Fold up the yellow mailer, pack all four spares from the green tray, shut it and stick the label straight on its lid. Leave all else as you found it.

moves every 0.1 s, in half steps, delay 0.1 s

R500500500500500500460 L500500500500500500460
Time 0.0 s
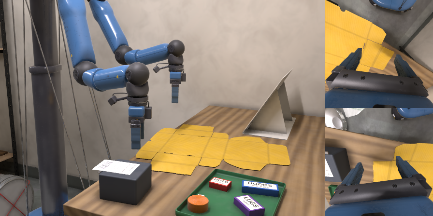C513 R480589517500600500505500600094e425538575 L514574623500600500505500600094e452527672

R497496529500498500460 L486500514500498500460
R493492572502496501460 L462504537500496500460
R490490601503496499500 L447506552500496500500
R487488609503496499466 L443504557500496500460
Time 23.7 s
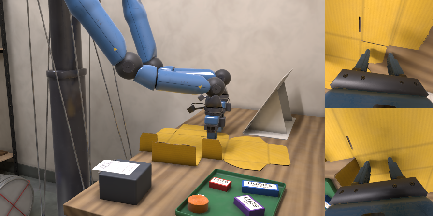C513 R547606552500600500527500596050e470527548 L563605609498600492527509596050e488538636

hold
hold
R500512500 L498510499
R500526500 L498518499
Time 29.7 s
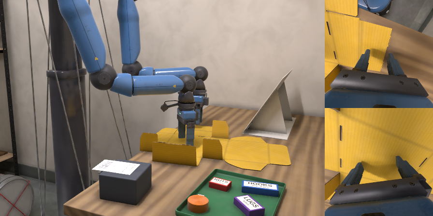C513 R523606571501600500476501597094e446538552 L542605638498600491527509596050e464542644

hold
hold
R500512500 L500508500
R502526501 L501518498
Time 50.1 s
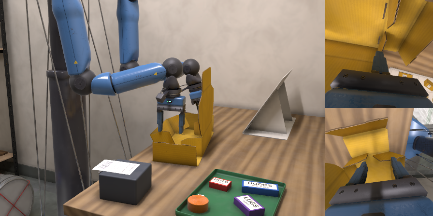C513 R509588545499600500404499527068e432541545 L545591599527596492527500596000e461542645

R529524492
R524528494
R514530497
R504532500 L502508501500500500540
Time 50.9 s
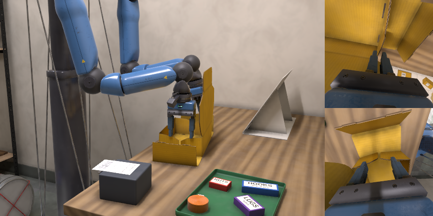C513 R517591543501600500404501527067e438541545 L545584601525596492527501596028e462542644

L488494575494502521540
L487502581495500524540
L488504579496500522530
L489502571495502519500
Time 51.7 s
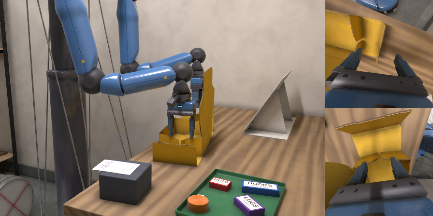C513 R517591543501600499404501527067e437541545 L540583627502599484527515595094e462542644

L503500499
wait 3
L501500498
L501498498
hold
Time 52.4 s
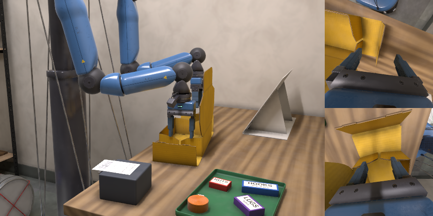C513 R517591543501600499404501527067e437541545 L540582627502599485527514595094e462542644

hold
hold
L500546494500500504500
L501590487502500507500
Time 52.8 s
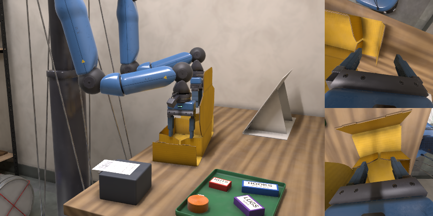C513 R517591543501600499404501527067e437541545 L540586626500599485527514595094e462542644

L500600483503502508500
L497590475502502505500
L490566455
L485542440
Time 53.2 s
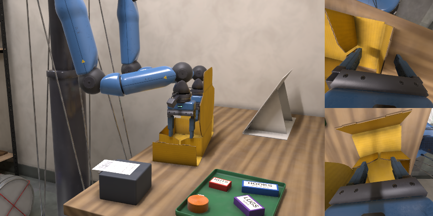C513 R517591543501600499404501527067e437541545 L538605620496599486527514595094e463542644

L487520452
L494506472
L497502481
L498502482
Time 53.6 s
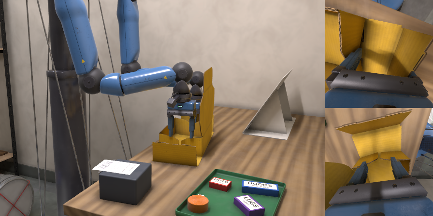C513 R517591543501600499404501527067e437541545 L536608613497599487527513595094e463542644

L499494487497500503500
L498484488492500503500
L498476488490500503500
L498472488490500503500
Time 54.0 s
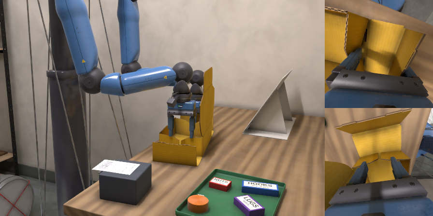C513 R517591543501600499404501527067e437541545 L536605612496599485527516595094e462542644

L497468486488500504500
L498464484483500504500
L497462480481500505500
L496462477480502507500
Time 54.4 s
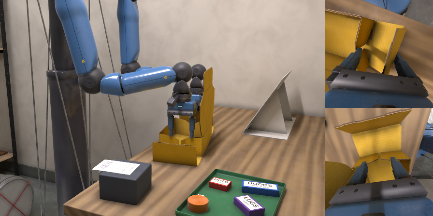C513 R517591543501600499404501527067e437541545 L536597610493597476526525593094e462542644

L495464474478502506500
L495470479474500507500
L502488505471500508500
L511508532471500508500
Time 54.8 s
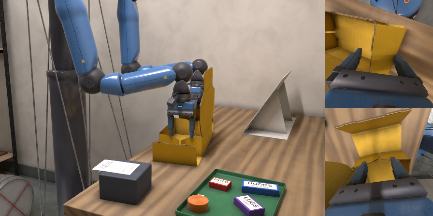C513 R517591543501600500404501527067e437541545 L535591609489591460525542587094e463542644

L515526544473500509500
L514538540476500508500
L507536514485500505500
L498524488
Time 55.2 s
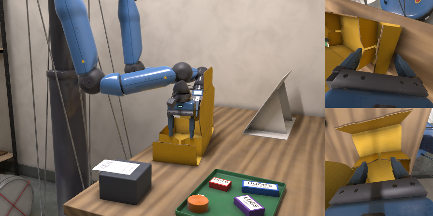C513 R517591543501600500404501527067e437541545 L537598616484582445522558579094e467542644

L496514483
L498508488
L500504494
L501502498500500500500
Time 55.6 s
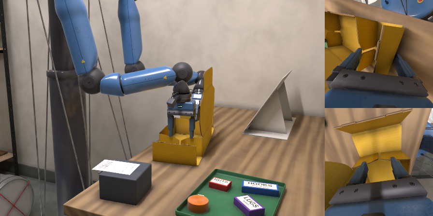C513 R517591543501600500404501527067e437541545 L537600614484582445522557579094e467542644

hold
hold
L499498487
L495494474
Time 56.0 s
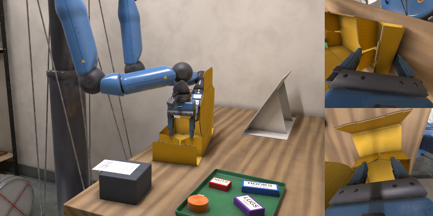C513 R517591543501600500404501527067e437541545 L536600613484582445522557579094e466542644

L494480476
R491524501 L495466479
R492512499 L495462474
R494502500 L495462470
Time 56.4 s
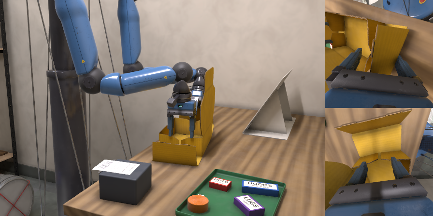C513 R517591543500600500404500527068e437541545 L535594608484582445522557579094e465542644

R496500500 L492464467
L491470464
L489478463
R497502501 L489484463
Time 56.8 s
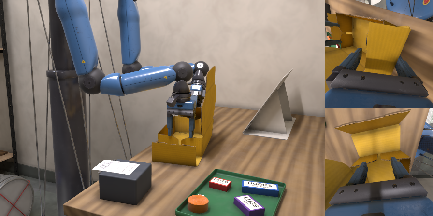C513 R517591543500600500404500527068e437541545 L533587601484582445522557579094e463543644

L489490461
L492496467498500499462
L496502483
L501506503
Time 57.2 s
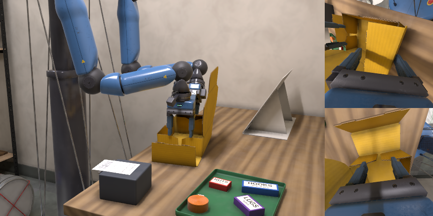C513 R517590543500600500404500527068e437541545 L531586595485582445523557579094e462542644

L505510510
L505512510
L505510510
L503510510503500499500
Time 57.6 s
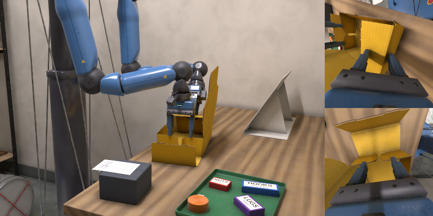C513 R517590543500600500404500527068e437541545 L532588597485582445522557579056e463542644

L501514503514498493500
L499520497526494484500
L500522496530494479500
L499524497530494478494
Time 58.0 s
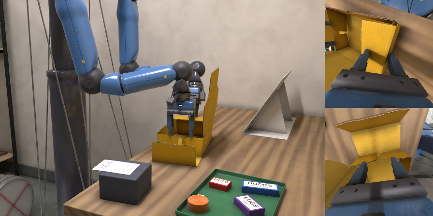C513 R517590543500600500404500527068e437541545 L532592597495591458525542587056e459542645

L500524500530494478500
L499526502530496478488
L501524503528498477500
L502524505525498474484
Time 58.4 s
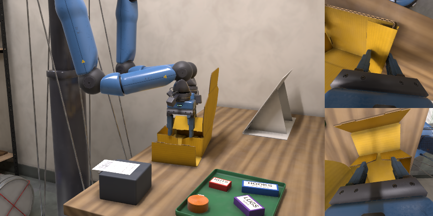C513 R517590543500600500404500527068e437541545 L532597598513597480527515595044e455542648

L505526509520496471500
L507526509512498470490
L515528512503500471485
L521532513496500473490
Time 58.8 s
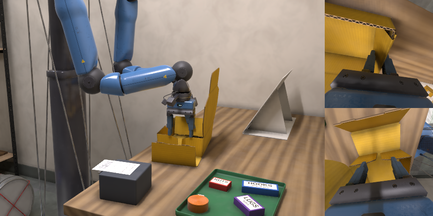C513 R516590543500600500404500527068e437541545 L534600600535593490528500596017e450541653

L518530509496498483492
L510522508500498496492
L508520507500498500493
L508520507502498501494
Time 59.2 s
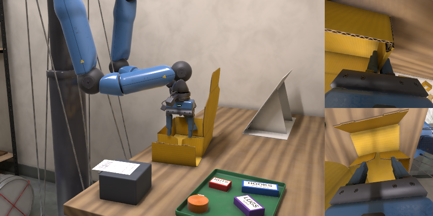C513 R516590543500600500404500527068e437541545 L535602600542590487528501596013e447540655

L506520507502498501494
L506520507500498500500
hold
hold
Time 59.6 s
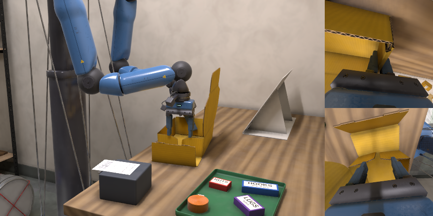C513 R516590543500600500404500527068e437541545 L535602600542590488528500596012e447540655

hold
hold
hold
L508530507500498500508
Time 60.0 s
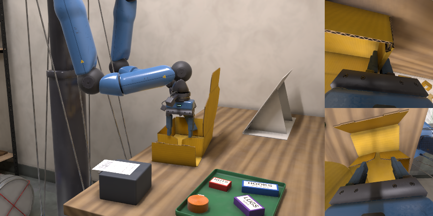C513 R516590543500600500404500527068e437541545 L535602600542590488528500596012e447540655

L508540507
L508546507
L508548507501498503508
L504536506503498503500
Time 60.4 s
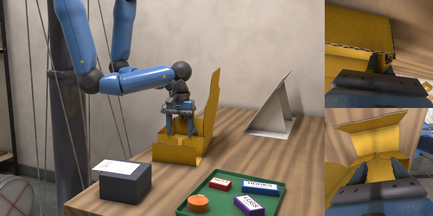C513 R516590543500600500404500527068e437541545 L536605601543590488528500596014e448541655

L503536508504498500500
L506538511512498496500
L509540516517498494500
L509540514515498495508
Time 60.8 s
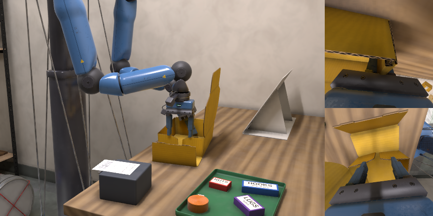C513 R516590543500600500404500527068e437541545 L536606601543590492529496596015e449541654

L507540514510496495508
L508538512508496497508
hold
hold
